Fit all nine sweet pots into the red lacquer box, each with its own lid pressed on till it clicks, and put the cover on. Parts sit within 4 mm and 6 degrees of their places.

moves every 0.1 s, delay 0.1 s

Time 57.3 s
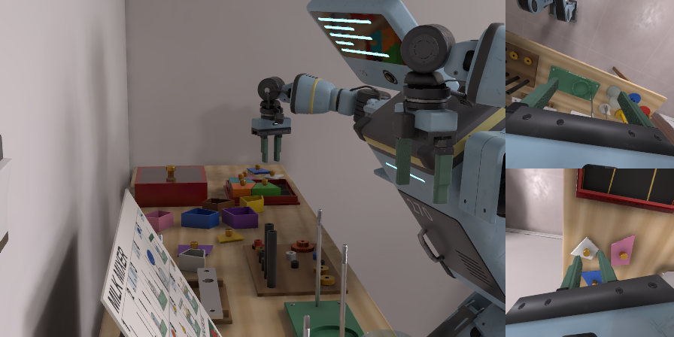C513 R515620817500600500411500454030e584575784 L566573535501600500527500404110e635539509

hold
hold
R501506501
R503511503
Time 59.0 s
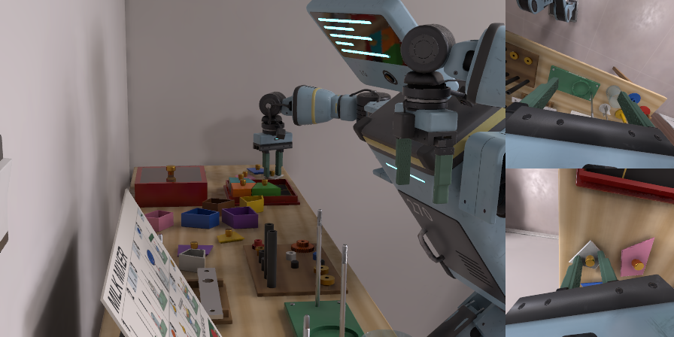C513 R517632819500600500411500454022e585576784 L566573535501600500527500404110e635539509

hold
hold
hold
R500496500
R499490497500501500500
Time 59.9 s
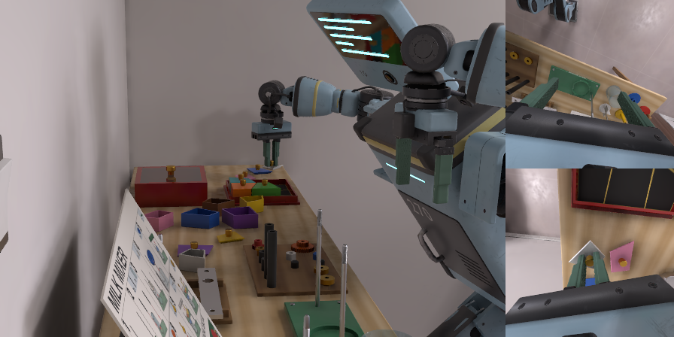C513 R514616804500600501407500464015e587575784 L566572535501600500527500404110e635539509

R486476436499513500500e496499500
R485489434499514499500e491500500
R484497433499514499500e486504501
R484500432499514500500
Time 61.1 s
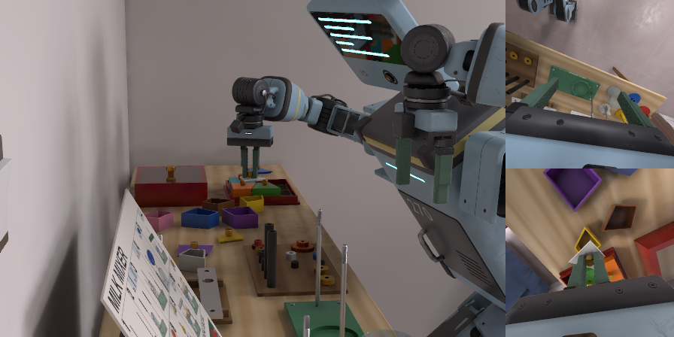C513 R498612721500600501403500523015e546581775 L566573535501600500527500404110e635539509

R485500434499515500500e445505467
R485500434499514500500e447502461
R485500434500514500500e452494459
R485500434500515501500e457486456
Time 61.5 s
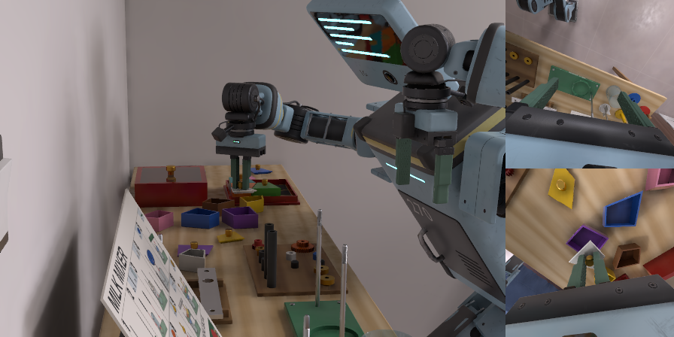C513 R491612689500600500411500546015e524582757 L566572535501600500527500404110e635539509

R485500434500515501500e461482452
R485500434500514500500e465482448
R484499434499514500500
R484499434499514501500
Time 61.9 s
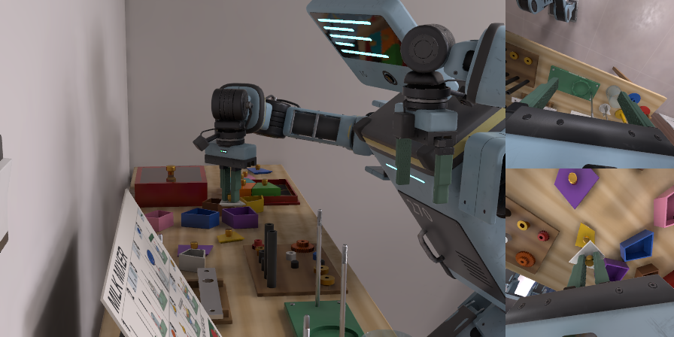C513 R487611663500600501421500562015e509575734 L566572535501600500527500404110e635539509

R485501434499514501500
R485501434499514500500
R485501436500514500500
R486500441500513500500
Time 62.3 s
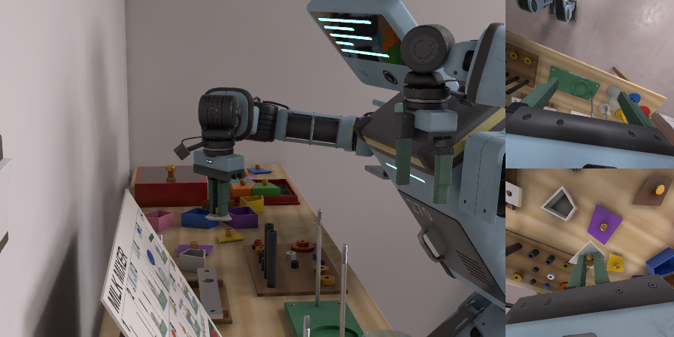C513 R481612632501600501438500578015e503573706 L566573535501600500527500404110e635539509

R489500455499510501500
R492500470499507501500
R495500486
R498500495
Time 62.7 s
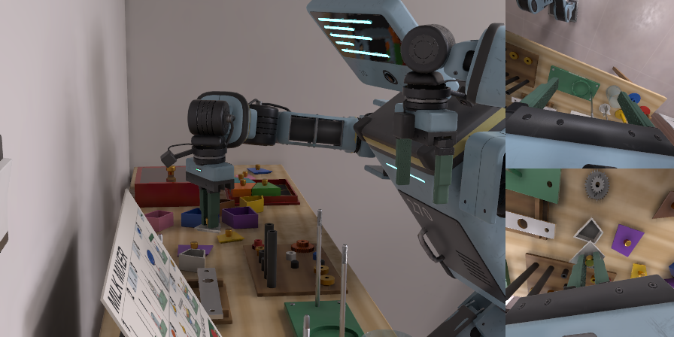C513 R478612620500600500445500583015e503572691 L566573535501600500527500404110e635539509

hold
hold
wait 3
R497505500
R493511500500501500500
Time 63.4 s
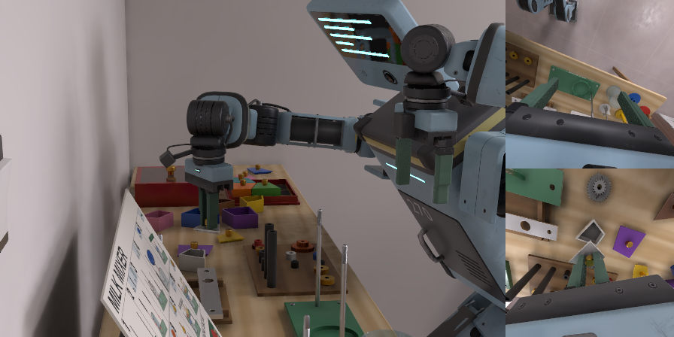C513 R478612620500600500444500583015e503573691 L566573535501600500527500404110e635539509

R487516499
R484518498500501500500
R487516498500501500500
R491513499
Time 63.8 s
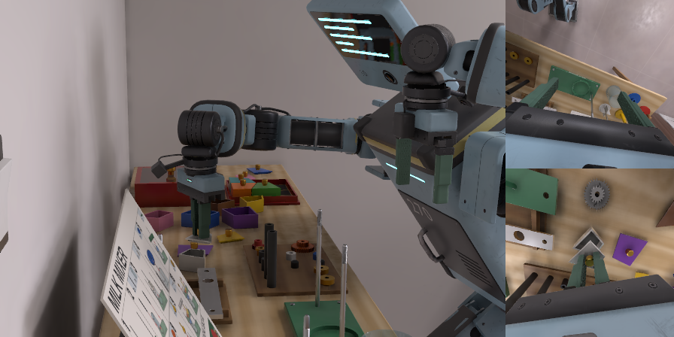C513 R473619620500600500446500584015e503576689 L566573535501600500527500404110e635539509

R496510500
R499509500
R499507500
R499506500
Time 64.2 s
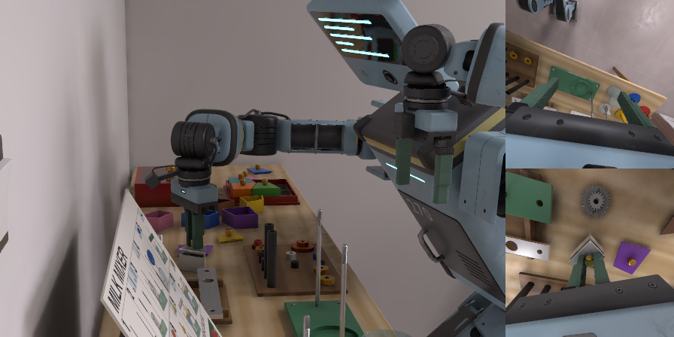C513 R471623619500600500446500584015e503578688 L566573535501600500527500404110e635539509

R500506500
R501507500
R501510500
R500514500
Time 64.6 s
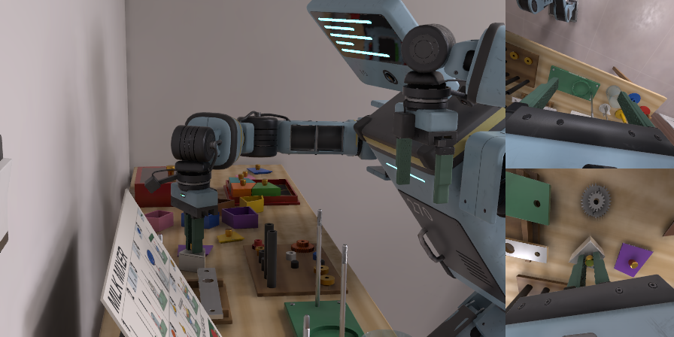C513 R471624619499600500446500584015e503579688 L566572535500600500527500404110e635539509

R500516500
R500518500
hold
hold
R500511500
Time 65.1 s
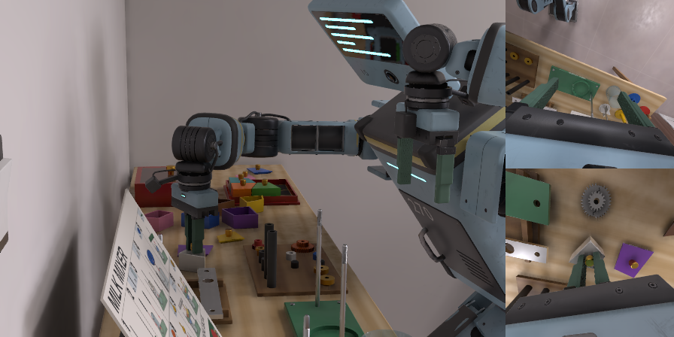C513 R471624619499600500446500584015e503579688 L566572535500600500527500404110e635539509

R500504501
R501498501
R501491504500502499500
R504476513500507500500
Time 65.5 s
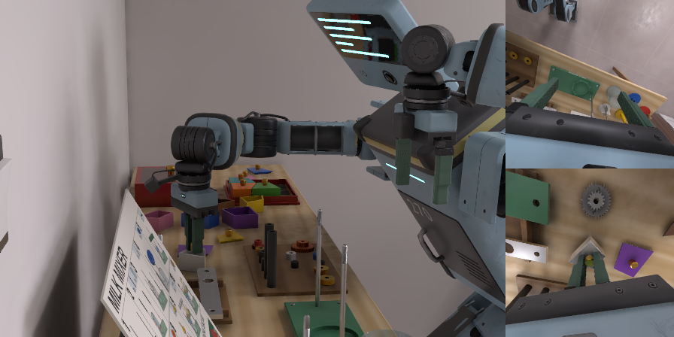C513 R471622621500600500448500585015e503578689 L566573535501600500527500404110e635539509

R507465525500514500500
R511462541500523500500e501479541
R514465553500529500500e505475554
R516476561500533499500e510479562 Le501500500
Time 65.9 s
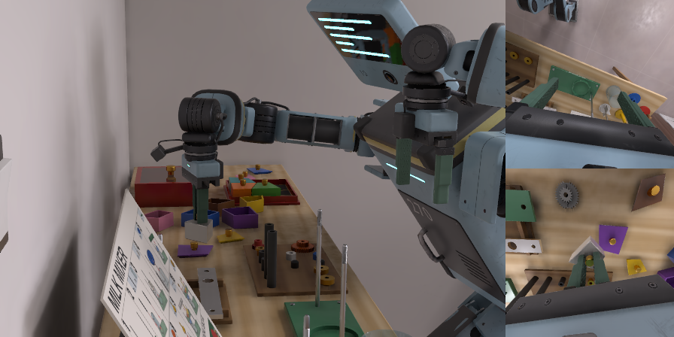C513 R475608636499600500475500597015e503569706 L566573535501600500527500404110e635539509

R518487564500535499500e515489564
R518495565501536499500
R518499565501536499500
R518500564500536499500
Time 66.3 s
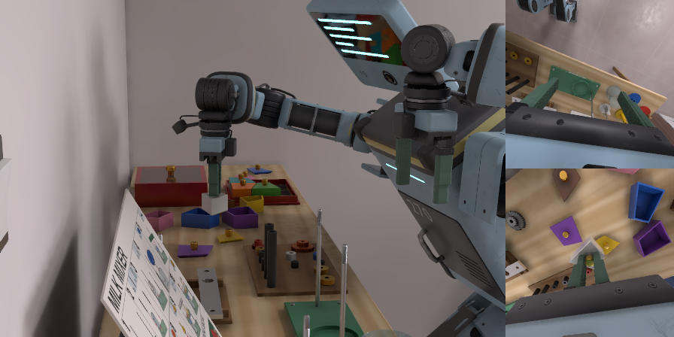C513 R482605667499600500534500594015e510567733 L566573535501600500527500404110e635539510

R518500564500536499500
R517500564501536499500
R517500564501536500500
R518500564500535500500e544506545
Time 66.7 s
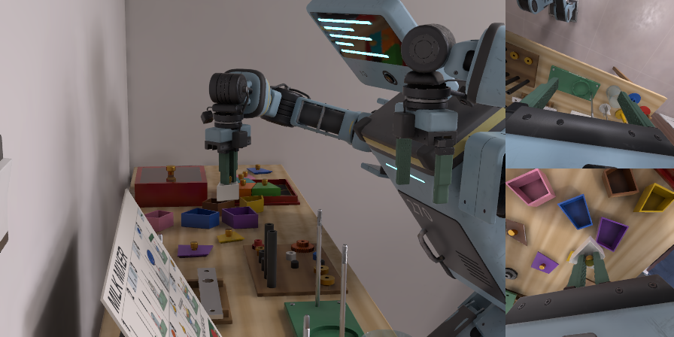C513 R489605695499600500577501564015e524571756 L566573535501600500527500404110e635539510

R518500565500535500500
R517500564500535499500
R517500564500536499500
R517500563501536500500
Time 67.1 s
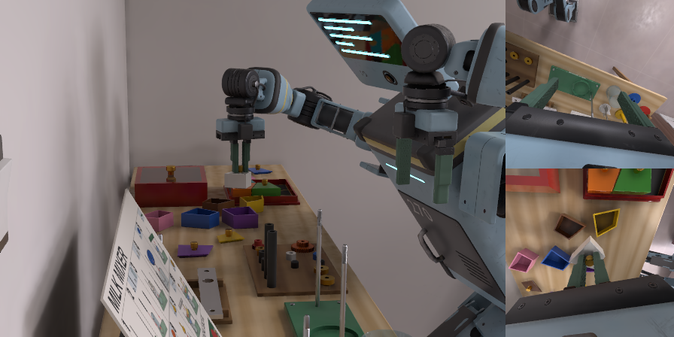C513 R496605723500600499599500516015e544575773 L566573535501600500527500404110e635539510

R517500563501535500500
R517500564501535500500
R517500563500534500500
R516500560500533500500
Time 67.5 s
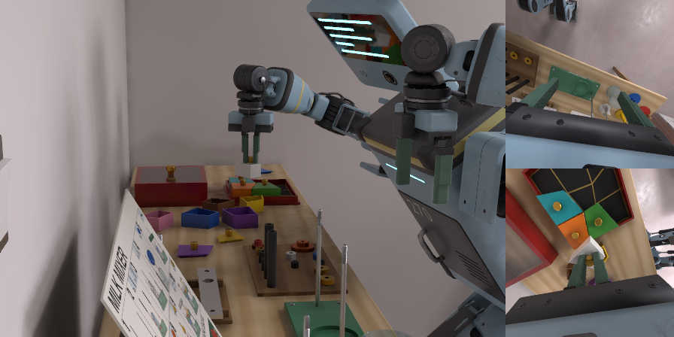C513 R501605747500600499595500470015e563581781 L566573535501600500527500404110e635539510

R515501554500530500500
R511503540501522499500
R506504525501514499500
R502503512501507500500
